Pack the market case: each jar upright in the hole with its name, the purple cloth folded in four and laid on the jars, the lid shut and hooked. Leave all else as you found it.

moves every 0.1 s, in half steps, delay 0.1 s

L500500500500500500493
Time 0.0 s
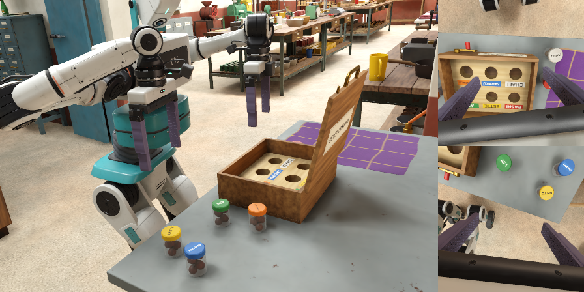C523 R460592452500600500462500407128e392550433 L524594517500600500538500593128e531539591

L509504505498510500500
L524512514494526497480
L543522525491544495500
L558528533489560492488
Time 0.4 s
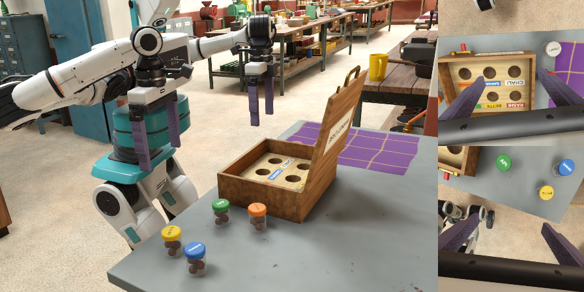C523 R460592452500600500462500407128e392550433 L528595519501600497550502587108e532540593

L565532536487568490500
L567534539487570490487
L565534538487570490500e513532575
L563534536487572490489e508530570
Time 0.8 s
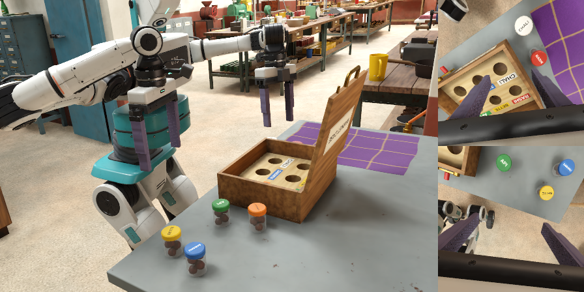C523 R460592452500600500462500407128e392550433 L542603527504599486586504551083e537548609

L558538533489570490500e503532561
L550546530489564492500e500534551
L537552522491544495500
L524554514497520495500
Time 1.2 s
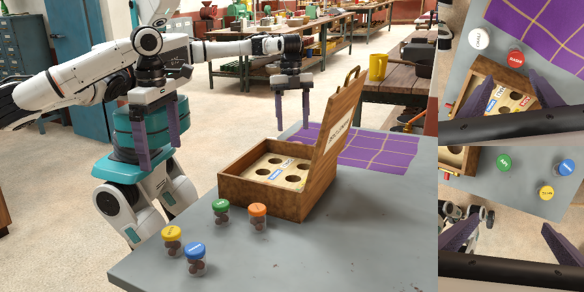C523 R460592452500600500462500407128e392550433 L554612534500597476600501504072e538555622

L511542508500504498500
hold
L500502500
hold
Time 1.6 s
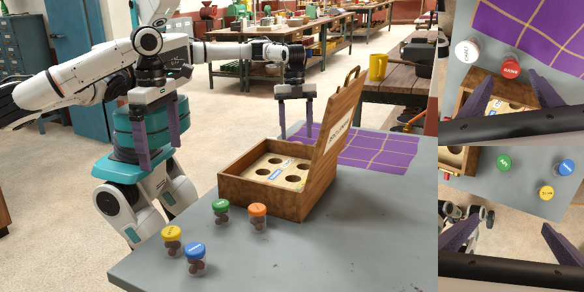C523 R460592452500600500462500407128e392550433 L556619536500597475600500500072e538559625

hold
L500512500
L500530500
L500540502
L502538502500500500467
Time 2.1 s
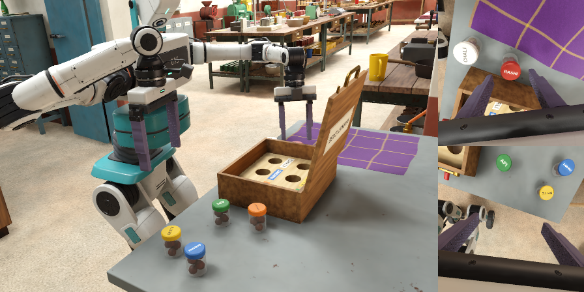C523 R460592452500600500462500407128e392550433 L556622536500597475600500500072e538561625

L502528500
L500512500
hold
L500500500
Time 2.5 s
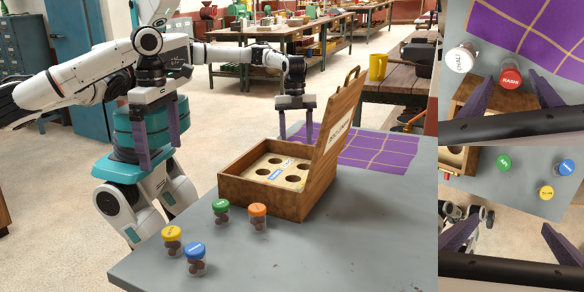C523 R460592452500600500462500407128e392550433 L556628536500597475600500500062e538564625

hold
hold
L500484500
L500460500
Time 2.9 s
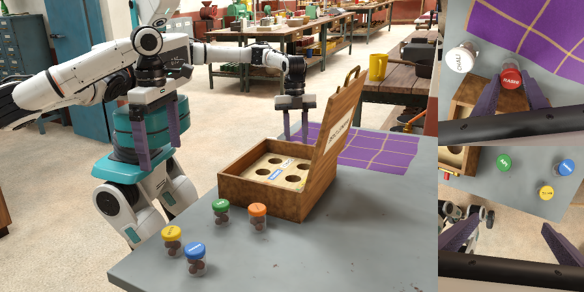C523 R460592452500600500462500407128e392550433 L556627536500597476600500500043e537564625

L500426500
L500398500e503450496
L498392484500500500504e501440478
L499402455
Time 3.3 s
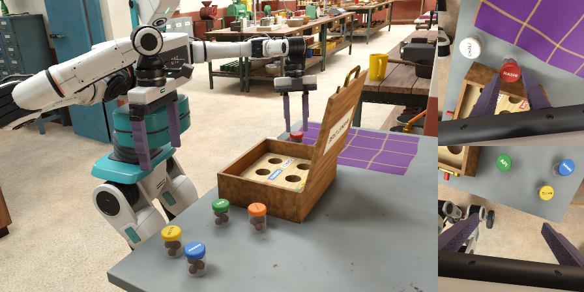C523 R460592452500600500462500407128e392550433 L556610535500597475600500500044e538557625

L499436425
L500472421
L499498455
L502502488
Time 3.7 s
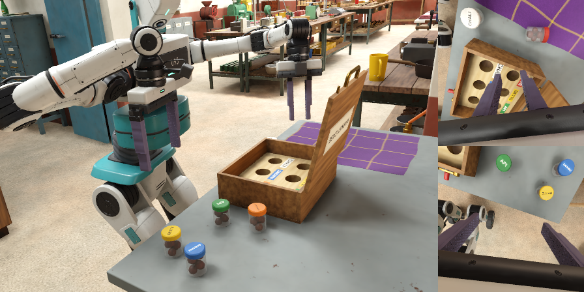C523 R460592452500600500462500407128e392551433 L556598521499597476600500499038e537549610

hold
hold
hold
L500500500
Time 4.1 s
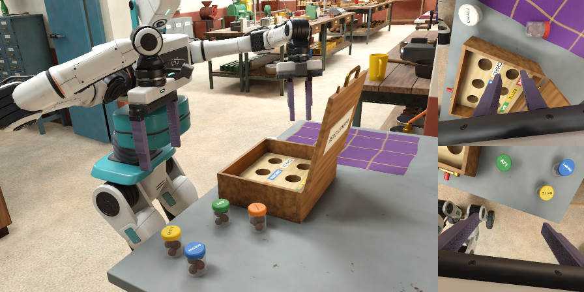C523 R460592452500600500462500407128e392551433 L556598521500597475600500500038e537549609

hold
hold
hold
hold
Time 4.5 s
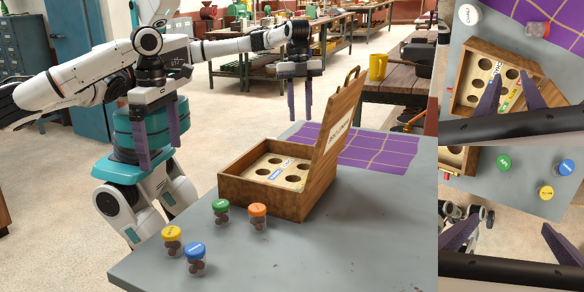C523 R460592452500600500462500407128e392551433 L556598521500597475600500500038e537549609

L501506522507488507504
L501514547514474516508
L499522571521458523500
L499526587528448531512
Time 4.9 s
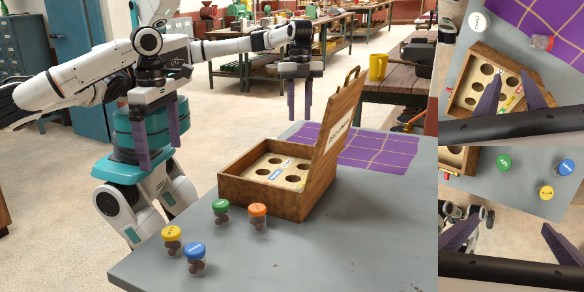C523 R460592452500600500462500407128e392551433 L556600528495598482599507514046e537549610

L498526595529444533500
L498526595529444533504e502506529
L496526594529444533500
L496524590529444533505
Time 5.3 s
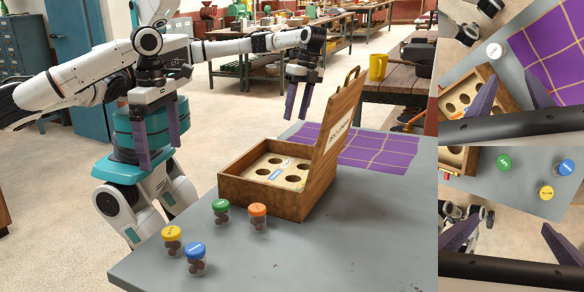C523 R460592452500600500462500407128e392551433 L555606548475597497580522556055e538551616

L496526590531444535500
L496524590531444535505e498508528
L497522589529444533500e499506532
L499520587530444531505e497518536
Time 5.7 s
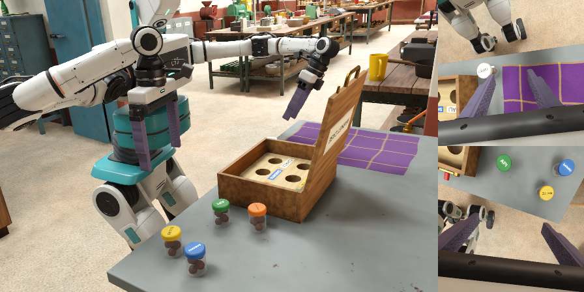C523 R460592452500600500462500407128e392551433 L555611568451587502542522588065e538555622

L497524585529444533500e497524532
L498520581528446531500e497514532
L500516565523458524500e496502524
L501512545516470517500e500496510
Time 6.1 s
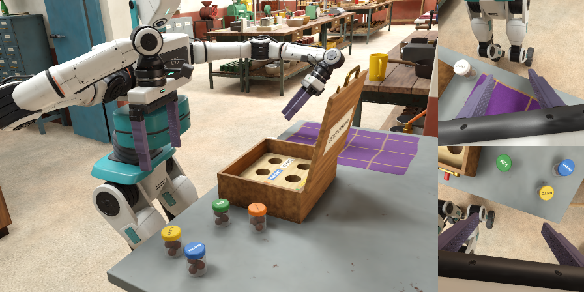C523 R460592452500600500462500407128e392550433 L554616586433574494498506600070e537558630

L501504520509484509500e499494504
L501500506504496503503
hold
hold
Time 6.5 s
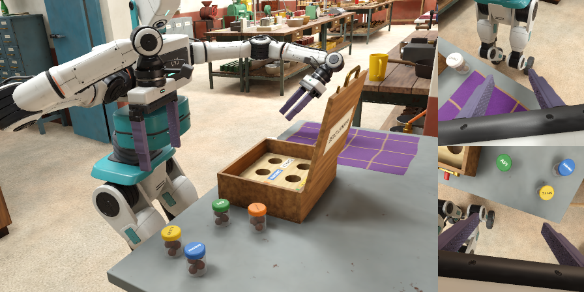C523 R460592452500600500462500407128e392551433 L554617590429570491488500599070e537558632

hold
hold
hold
B504500496
B515500483
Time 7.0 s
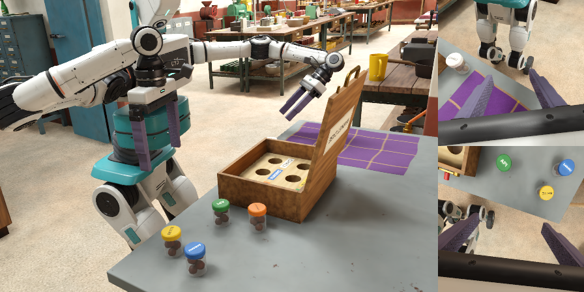C523 R460592452500600500462500408128e392551433 L554617590429570492488500599073e537558631

B531499465
R503502496 L503502494 B544498449
R501502496 B553497440
B555497437
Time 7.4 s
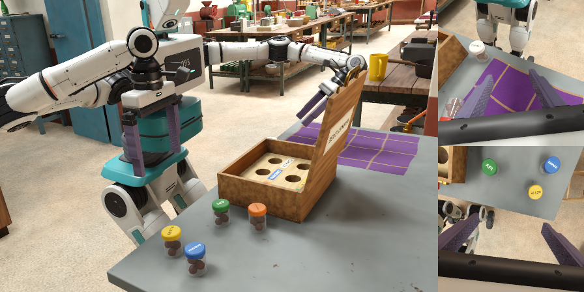C523 R459592442500600500451500413128e390551432 L570617568429570500500500600073e553557616

B551497441
B542498451
B529499466
B514500484
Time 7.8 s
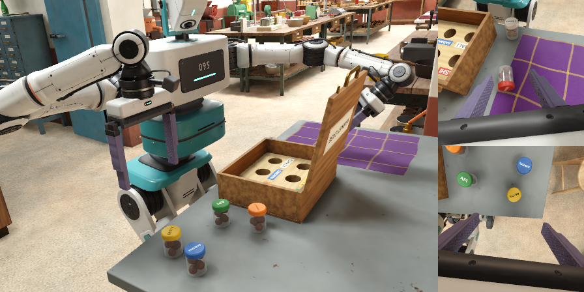C523 R457592429500600500437500422128e386551430 L587617535429570512517500599073e580558582

R502498502 L499498506
hold
R500500502
hold
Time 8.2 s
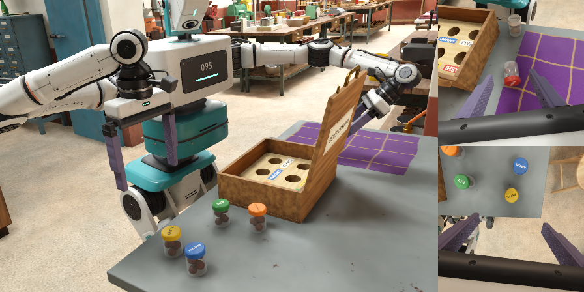C523 R456592428500600500436500423128e386551429 L588617533430570513518500598073e583558576

hold
hold
L498522500
L494546501
L490564502
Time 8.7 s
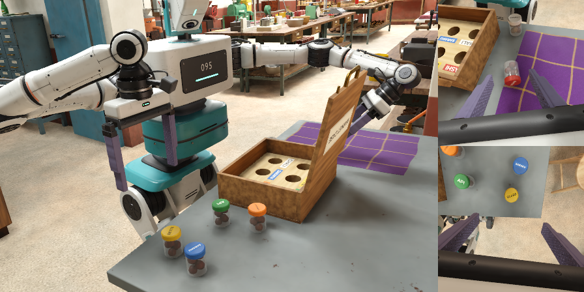C523 R456592428500600500436500423128e386551430 L588619532430570513518500598073e583558576

L488568502500502500500
L479556503
L477536505500500500466
L485518504
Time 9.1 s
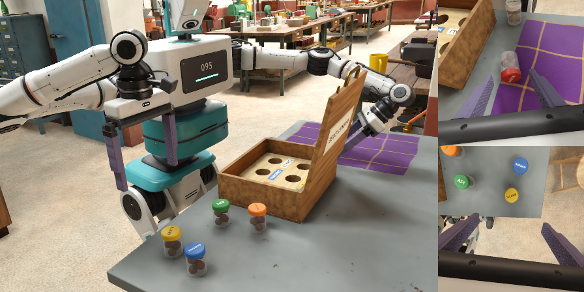C523 R456592428500600500436500423128e386551430 L584632533430570514519500598073e583565577

hold
hold
hold
hold
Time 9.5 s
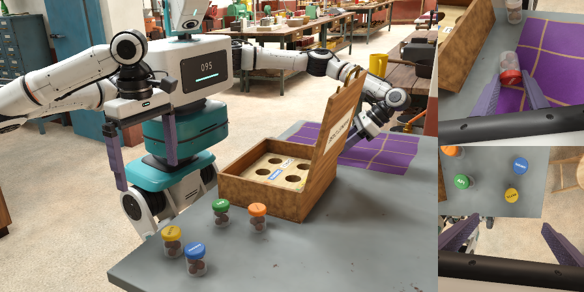C523 R456592428500600500436500423128e386551430 L582634533430570514519500598043e583566579

L500496500500500500496
L500476500499500496500
L502452500496502489500e505460531
L500432498491504478500e506440552
L499424496489504466500e500430567
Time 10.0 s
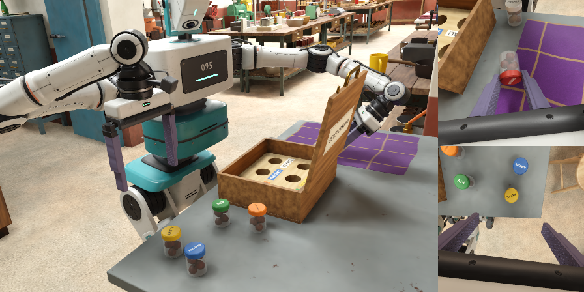C523 R456592428500600500436500423128e386551430 L583629533433573513519501598043e584561582

L497426493485506455500
L495430493482508449500
L491434491482508447500
L490438486482508447500
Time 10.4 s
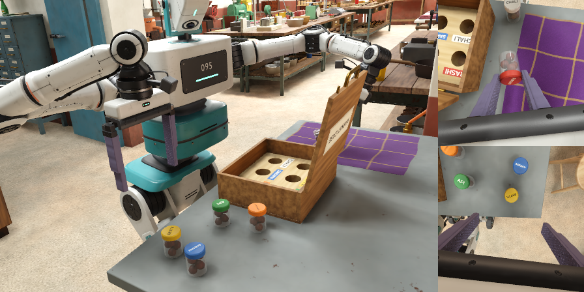C523 R456592428500600500436500423128e386551430 L582613532461592506525504597043e582547598

L485444479482510447500
L480452473482510447500
L464462456482508447500
L448470440482508447500e498454459
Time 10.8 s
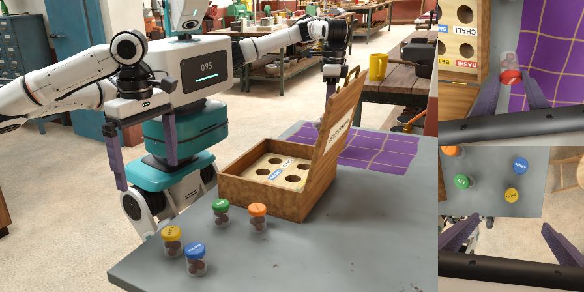C523 R456592428500600500436500423128e386551430 L579601528502600494533505594043e579540607

L438482428482508447500e498444421
L433492423482508447500
L434502425482508447500
L443512433483508451500
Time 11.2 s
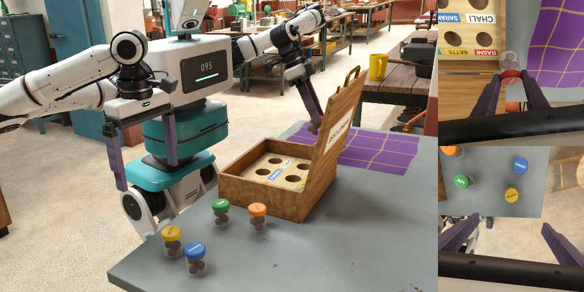C523 R456592428500600500436500423128e386551430 L567597513542588479540503591043e578529590

L459536451488506470500
L474558472494502489500
L487562490e495530451
L496552497e500524474
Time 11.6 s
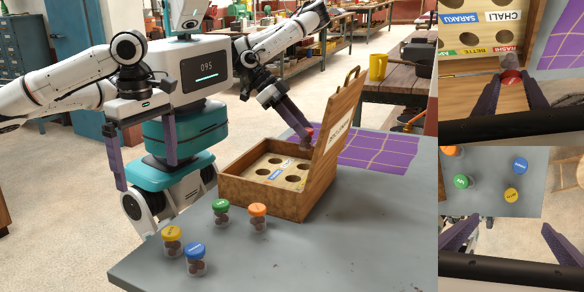C523 R456592428500600500436500423128e386551430 L557604502561573470544500590043e574527562

L500530500
hold
hold
hold
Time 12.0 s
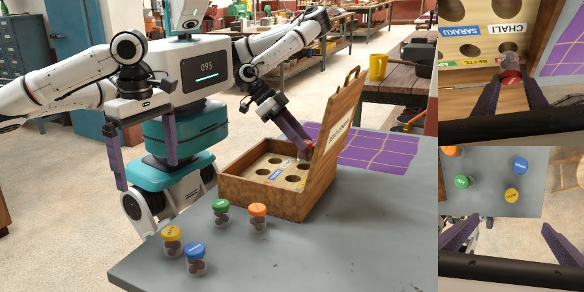C523 R456592428500600500436500423128e386551430 L557611501561573470544500590043e574531558

L500518500
L500536500
L500542500
L500542500
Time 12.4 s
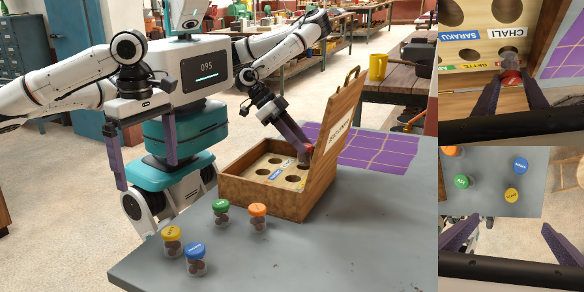C523 R456592428500600500436500423128e386551430 L557615501561573470544500590043e574534557

L500540500
L500534500500500500510e498518486
L500520500500500500509
hold
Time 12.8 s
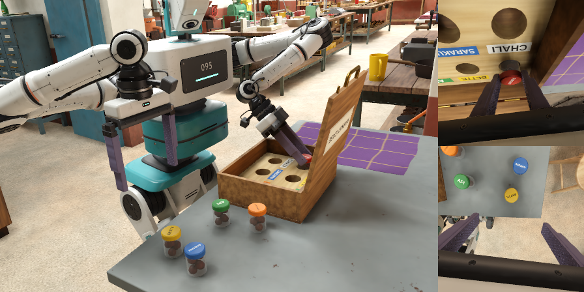C523 R456592428500600500436500423128e386551430 L557624502561573470544500590043e574539553

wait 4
L500500500
hold
hold
L500476500
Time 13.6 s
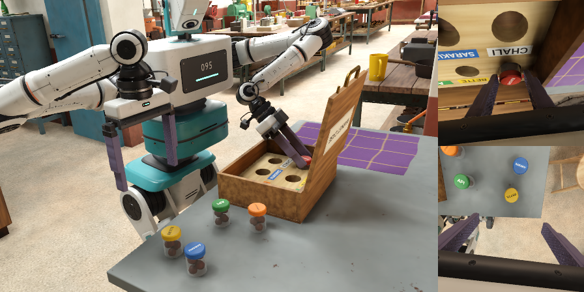C523 R456592428500600500436500423128e386551430 L557624501561573470544500590052e574539553

L500448500
L499420504e495446532
L496406512502502502504e495436548
L485432534514512514500
